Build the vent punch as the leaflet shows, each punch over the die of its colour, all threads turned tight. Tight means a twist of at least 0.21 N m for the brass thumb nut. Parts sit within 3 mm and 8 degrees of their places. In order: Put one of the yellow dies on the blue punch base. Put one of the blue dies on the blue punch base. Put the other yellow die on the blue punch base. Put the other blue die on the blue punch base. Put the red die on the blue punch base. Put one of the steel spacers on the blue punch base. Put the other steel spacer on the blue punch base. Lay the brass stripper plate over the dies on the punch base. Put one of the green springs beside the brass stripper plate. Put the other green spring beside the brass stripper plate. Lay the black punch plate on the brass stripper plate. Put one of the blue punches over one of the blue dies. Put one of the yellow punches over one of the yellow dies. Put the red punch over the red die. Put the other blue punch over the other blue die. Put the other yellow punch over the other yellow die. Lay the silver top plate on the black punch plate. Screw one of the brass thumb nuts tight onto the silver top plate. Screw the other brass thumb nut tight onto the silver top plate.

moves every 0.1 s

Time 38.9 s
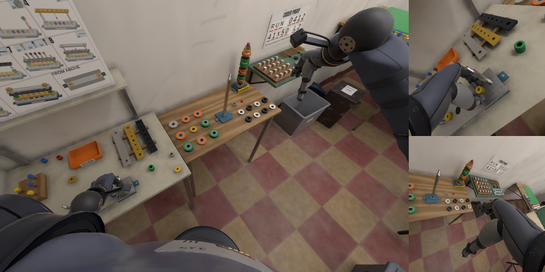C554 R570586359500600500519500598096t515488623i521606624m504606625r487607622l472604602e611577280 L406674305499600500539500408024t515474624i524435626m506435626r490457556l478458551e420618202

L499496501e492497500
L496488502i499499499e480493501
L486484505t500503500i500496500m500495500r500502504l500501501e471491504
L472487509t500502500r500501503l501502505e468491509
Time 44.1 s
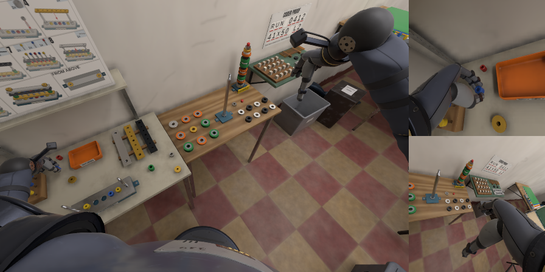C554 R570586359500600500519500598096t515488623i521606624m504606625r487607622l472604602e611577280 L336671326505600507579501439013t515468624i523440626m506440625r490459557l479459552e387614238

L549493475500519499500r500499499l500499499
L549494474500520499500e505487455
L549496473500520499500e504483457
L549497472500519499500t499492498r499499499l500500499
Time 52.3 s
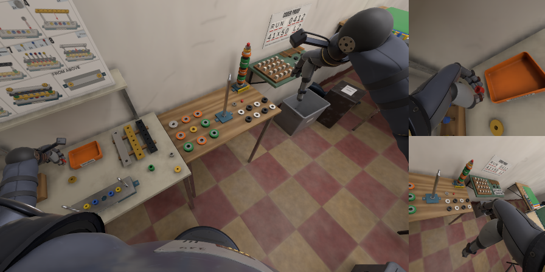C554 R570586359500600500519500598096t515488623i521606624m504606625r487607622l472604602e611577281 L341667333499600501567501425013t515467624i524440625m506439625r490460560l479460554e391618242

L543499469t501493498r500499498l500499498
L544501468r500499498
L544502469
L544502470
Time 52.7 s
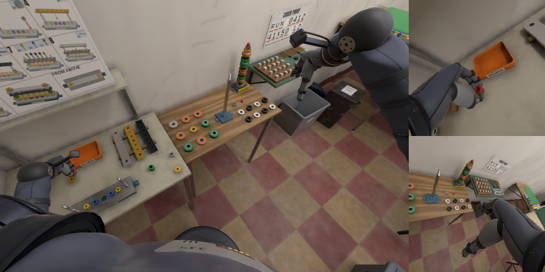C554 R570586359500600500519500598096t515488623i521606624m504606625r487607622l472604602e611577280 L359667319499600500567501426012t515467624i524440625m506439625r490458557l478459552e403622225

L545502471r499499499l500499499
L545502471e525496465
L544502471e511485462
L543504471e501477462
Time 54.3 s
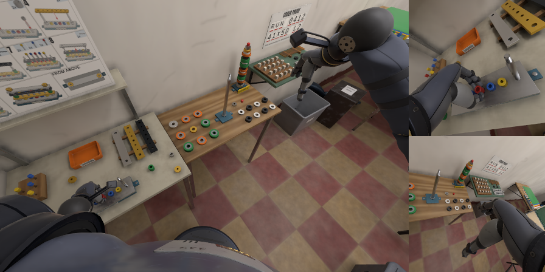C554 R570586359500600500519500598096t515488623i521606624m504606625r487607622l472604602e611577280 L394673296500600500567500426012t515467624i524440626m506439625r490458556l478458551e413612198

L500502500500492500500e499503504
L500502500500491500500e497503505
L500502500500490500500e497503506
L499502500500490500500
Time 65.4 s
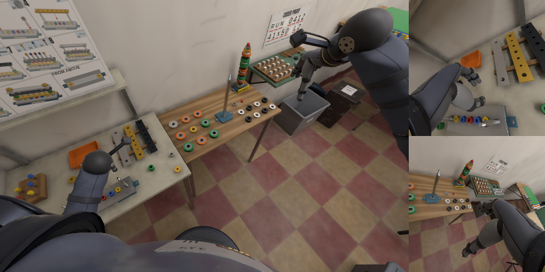C554 R570586359500600500519500598096t515488623i521606624m504606625r487607622l472604602e611577280 L405656324498600503577503436033t515477624i524429626m506429625r490460566l479461559e410627229

L541502519500519499500
L541504519500518499500
L541506519499518499500e498503519
L541507520499519499500
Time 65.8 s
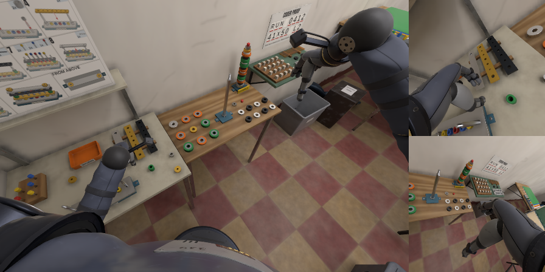C554 R570586359500600500519500598096t515488623i521606624m504606625r487607622l472604602e611577280 L423657332499600502556502417033t515477624i524429626m506429625r490460566l479461559e410629236

L540509520500518499500
L540511519500518499500
L539513519500518500500
L538515519500518500500
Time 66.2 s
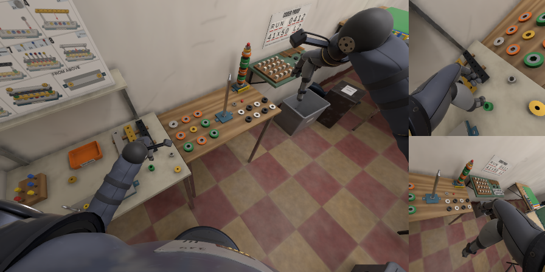C554 R570586359500600500519500598096t515488623i521606624m504606625r487607622l472604602e611577280 L440662340500600501532501405033t515477624i524429626m506429625r490460566l479461559e412630245

L537519518499518499500
L534521517499518499500
L526522513500514500500
L517521508500509500500
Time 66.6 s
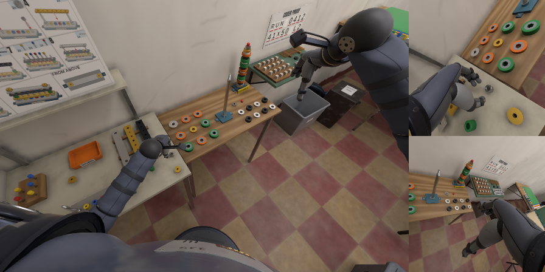C554 R570586359500600500519500598096t515488623i521606624m504606625r487607622l472604602e611577280 L454671347499600500507500400033t515477624i524429626m506429625r490460566l479461559e415631254

L509514504500505499500
hold
hold
hold
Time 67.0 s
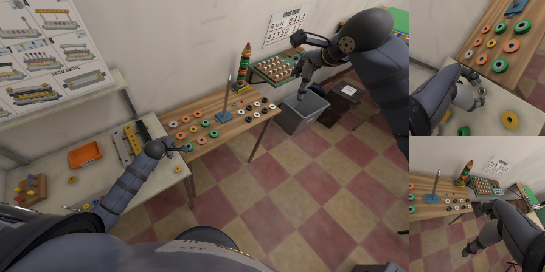C554 R570586359500600500519500598096t515488623i521606624m504606625r487607622l472604602e611577280 L457675348500600500503500400033t515477624i524429626m506429625r490460566l479461559e415631255

L499503500
L499506500
L499508499
L500509499t500497500i500503499m500504500
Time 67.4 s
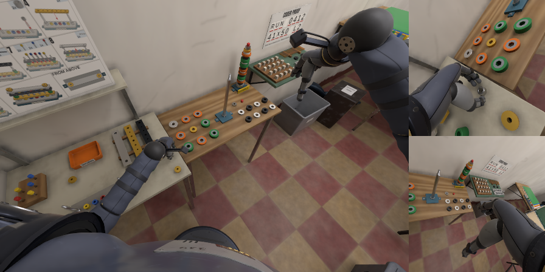C554 R570586359500600500519500598096t515488623i521606624m504606625r487607622l472604602e611577280 L456677348500600500503500400033t515477624i524429626m506429625r490460566l479461559e415631255

L500507500m500501500
L500504500i500503500m500502500
L500502500t500498500i500501500
Lt501494499i500503500m500504499r500500498l500500498
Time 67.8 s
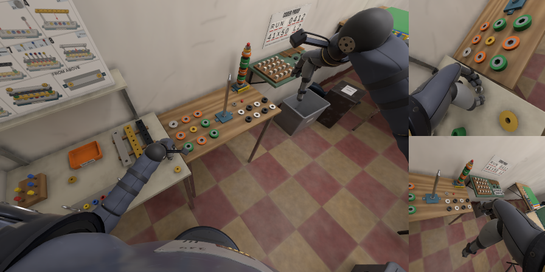C554 R570586359500600500519500598096t515488623i521606624m504606625r487607622l472604602e611577280 L456679348500600500503500400027t515474624i524433625m506432625r490460566l479461559e416632254

Lt500499500i500501500m500501500r500500501l500500501
Lt500496499i500502500m500502500r500500499l500500499
Lt499498501i500504501m500504501r500500501l500500501
Li500504500
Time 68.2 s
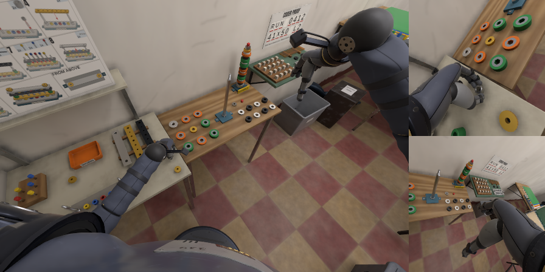C554 R570586359500600500519500598096t515488623i521606624m504606625r487607622l472604602e611577280 L456679348500600500503500400019t515470624i524436626m506436625r490460565l478461559e416632254

Lt500498501i500505500m500505500
Lt500499500i500502500m500501500
Lt501494498i500503499m500502499r500500499
Lt501490497i499504498m500503498r500500497l501500497
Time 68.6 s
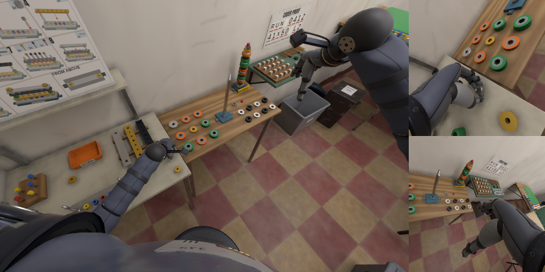C554 R570586359500600500519500598096t515488623i521606624m504606625r487607622l472604602e611577280 L456679348500600500503500400016t515469624i524438626m506437625r490460565l478461559e416632254

hold
L499499499i499505499m500504499r500500497
L494493495m500504499r500500497l501499498
L487486490l501499498
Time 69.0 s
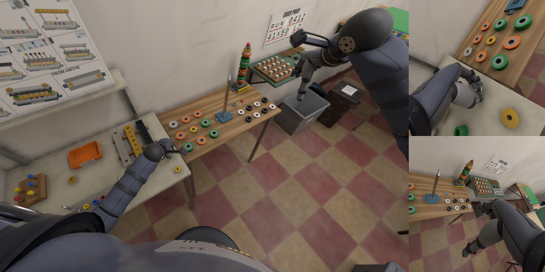C554 R570586359500600500519500598096t515488623i521606624m504606625r487607622l472604602e611577280 L454677347500600500503500400015t515468624i524438626m506438625r490460561l479460555e414631253

L478480482r500500497l500499498e474491485
L470475476
L467472472500503500500r500499497l500500498
L467471471500507500500
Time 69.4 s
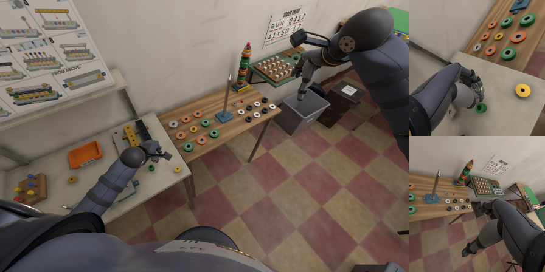C554 R570586359500600500519500598096t515488623i521606624m504606625r487607622l472604602e611577280 L442666336500600500500500400015t515468624i524439626m506438625r490459558l478459553e401625245

L467472470500509500500r500499498l500499498
L468472470500510500500
L468473469499511500500
L467475468499512500500r500499499
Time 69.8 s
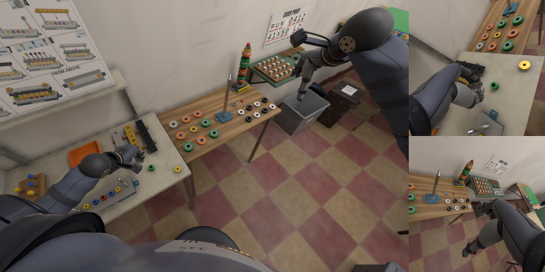C554 R570586359500600500519500598096t515488623i521606624m504606625r487607622l472604602e611577280 L428654323500600500484500401015t515468624i524439626m506438625r490459557l478458552e382608233

L467479467500511500500
L468484468500511500500e482450463
L474493472499509500500e497469465
L480500479499506500500e505485472
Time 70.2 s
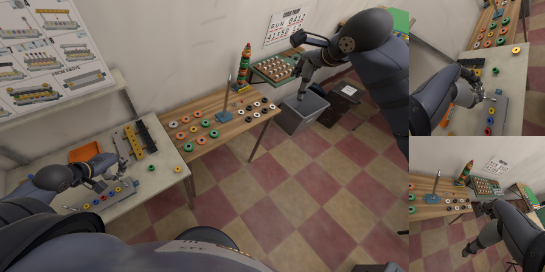C554 R570586359500600500519500598096t515488623i521606624m504606625r487607622l472604602e611577281 L416649311501600500470500405015t515468624i524439626m506438625r490458556l478458551e373588218

L488503489e504494484
Le501498495
hold
hold
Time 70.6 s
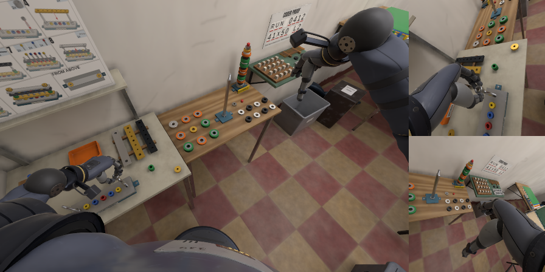C554 R570586359500600500519500598096t515488623i521606624m504606625r487607622l472604602e611577280 L413649309500600500469500405015t515468624i524439626m506438625r490458556l478458551e374586214

L500501499502500500500
L500503499504500500500e510508489
L500508499e512513490
L501511500501500499500e510513495
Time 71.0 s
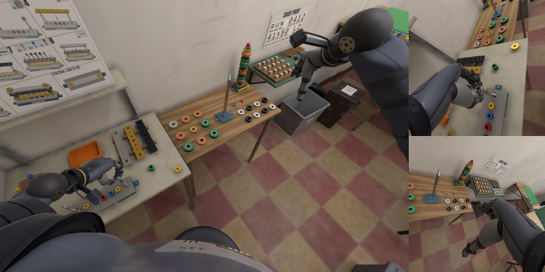C554 R570586359500600500519500598096t515488623i521606624m504606625r487607622l472604602e611577281 L413652309501600503469503405015t515468624i524439626m506438625r490458556l478458551e377589212

L500513500
L500515500
L500518500
L500523500
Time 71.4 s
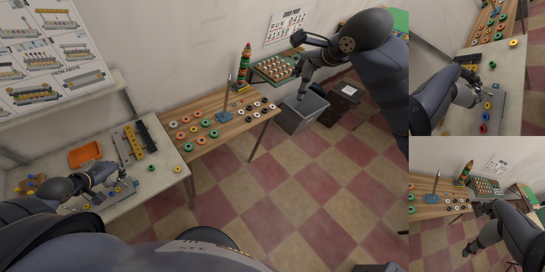C554 R570586359500600500519500598096t515488623i521606624m504606625r487607622l472604602e611577280 L414659309501600503469504405015t515468624i524439626m506438625r490458556l478458551e379593211

L500527500
L500528500
L500525500
L500520500t502492498r499499499l500500499
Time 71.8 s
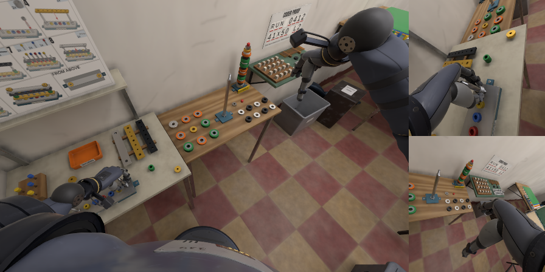C554 R570586359500600500519500598096t515488623i521606624m504606625r487607622l472604602e611577280 L413670309501600503469503405015t515468624i524439626m506438625r490458556l478458551e382597213

L500514500
L500509500
L500504500
hold
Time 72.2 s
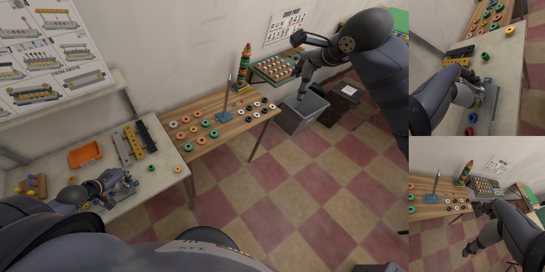C554 R570586359500600500519500598096t515488623i521606624m504606625r487607622l472604602e611577280 L413673309501600503469504405016t515469624i524438626m506438625r489457555l478458551e382599213

hold
Lt501496499i500502499m500502499
Lt500501500i500501500m500501500
Lt500502500i500499500m500498500
Lt500503500i500497500m500497500
Lt500503500i500496500m500496500
Li500496500
Lr500501502l500501501
